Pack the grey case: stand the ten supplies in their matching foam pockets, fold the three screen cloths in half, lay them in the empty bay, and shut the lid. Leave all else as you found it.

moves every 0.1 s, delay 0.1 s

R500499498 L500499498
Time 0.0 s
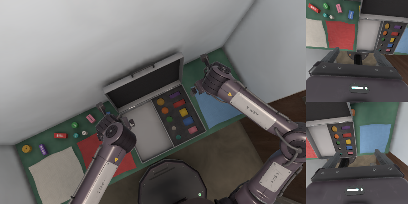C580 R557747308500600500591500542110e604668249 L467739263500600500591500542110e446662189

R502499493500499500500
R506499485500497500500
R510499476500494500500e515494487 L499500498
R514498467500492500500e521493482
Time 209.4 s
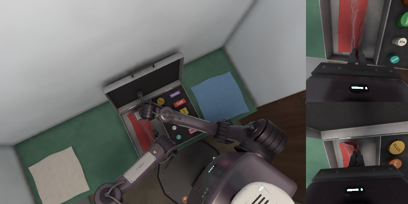C580 R488813292483598511590510543002e583769261 L508812249483598511590510542008e464714202

R508509503500500501500 L509509503499500501500
R508510502 L508509503
R507510503499500501500 L507510502500500501500
R506510503 L507510502500500501500
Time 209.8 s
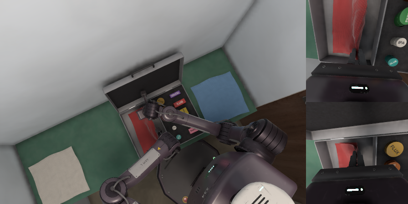C580 R491817293482598511590511543002e587770260 L511817251482598510590512542008e468718206

R505510501500500501500 L505510501e507504507
R504508501500500502500 L504509500500500501500
R503506500 L503506500500500501500
R502505500 L502504500
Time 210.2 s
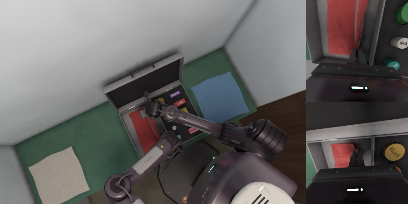C580 R493822294480598510589514543002e589771259 L513821251481598510590514542008e471720209

L501502499
hold
hold
R500499499 L500500499
R500499499500500500517 L500500499500500500511
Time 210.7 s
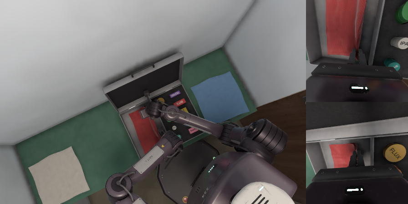C580 R493823294480598510589514543002e589771258 L513822252480598510590514542008e471721209

hold
hold
hold
hold
hold
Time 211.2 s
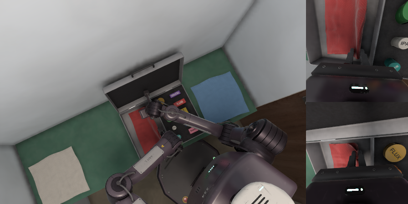C580 R493823294481598510589513543015e589771258 L513822252480598510590514542019e471721209

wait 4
L501499499
R501497499 L501497500
R502494500 L502494500
R503491500 L503491500
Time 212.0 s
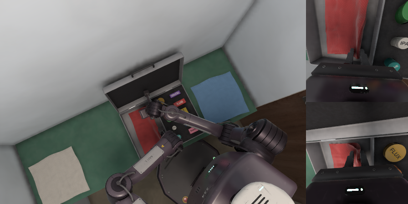C580 R493822294480598510589514543019e589771258 L514822252480598510590514542019e471721210

R504488500 L504489500
R504485501 L504485501
R504482501 L504482501
R504478501 L504478501e499487505
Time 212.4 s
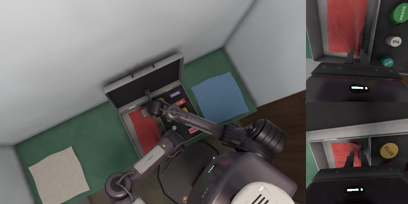C580 R495817295480598510589514543019e590771257 L515817252481598510590514542019e471719210

R503474501 L504474501e500478509
R502470500 L502470500e499468510
R501467499 L501467499e497472505
R500468499 L501468499e495493496
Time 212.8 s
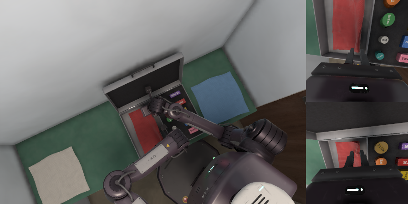C580 R496806296480598510589514543019e589771256 L516806253480598510590514542019e471710214

R500472499 L499474500
R501483499 L498485500
L499495500500501500500
hold
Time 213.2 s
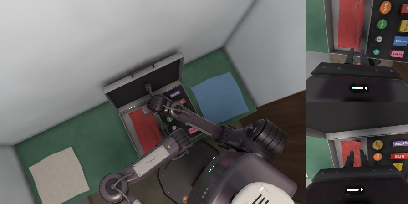C580 R496795295480598510589514543019e585770256 L516795253481598510590514542019e469706213

R500500499
hold
hold
hold
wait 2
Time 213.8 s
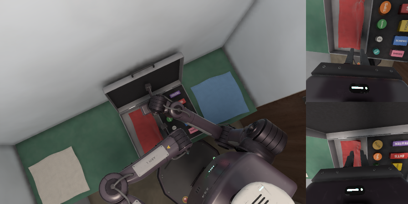C580 R496795296480598510589514543019e585770256 L516795253481598510590514541019e469706212

B502502502
B507508509
B514517520
R496500497 L497500497 B521527531
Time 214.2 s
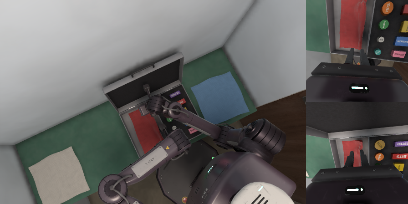C580 R492795294480598509588514545019e583770256 L513795252480598510589514543019e467706211

B527535539
B531542546
B535547552
L503499499500500500500 B537550556
